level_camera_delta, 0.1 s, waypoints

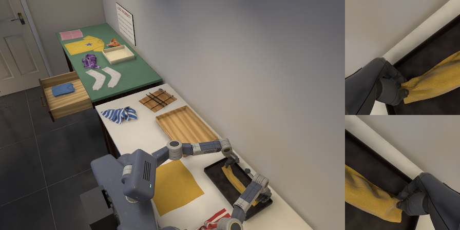R 500 1322 769, -21 97 -12, 84 24 49, 0, tips 13 40 125, 22 51 126, 3 50 126, -12 47 121, -28 49 109. L 372 1321 989, -21 97 -12, -84 -24 -49, 0, tips 13 -35 124, 23 -48 125, 4 -47 125, -12 -47 122, -28 -85 109. Base. Camera 2159, 0 66 75, 100 0 0

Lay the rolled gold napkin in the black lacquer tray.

R505502503501500498500t504521491i498487494m502493496r500500500l500501500 L505502504501500498500t503484495i498510496m501506497r500499500l500500500 B500500500
